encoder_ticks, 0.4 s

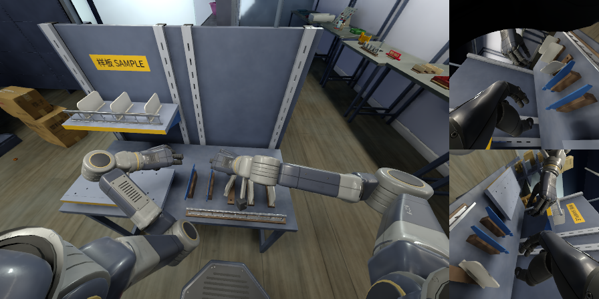R joints 31 71 -96 112 34 -50 7, 463 39 196, 53 0 -85, 20 97 13, 30, tips 15 24 124, 24 69 125, 6 69 125, -10 41 66, -21 39 60. L joints -20 29 63 112 38 -115 -104, 465 238 204, 58 -5 -81, -25 94 -23, 30, tips 15 -24 125, 24 -69 125, 6 -69 125, -10 -40 66, -21 -39 60. Torso joints 545. Base. Camera 112 7 685, 67 6 -74, 8 -100 0
2403,2855,957,3319,2435,1481,2130,30,15,24,124,24,69,125,6,69,125,-10,41,66,-21,39,60,1826,2381,2764,3326,2476,736,861,30,15,-24,125,24,-69,125,6,-69,125,-10,-40,66,-21,-39,60,545,0,0,2048

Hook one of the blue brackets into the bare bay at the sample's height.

2293,2830,885,3185,2398,1618,2031,30,15,24,124,24,69,125,6,69,125,-10,41,66,-21,39,60,2081,2306,2471,3217,2576,741,728,30,15,-24,124,24,-69,125,6,-69,125,-11,-40,66,-21,-39,59,545,0,0,2048
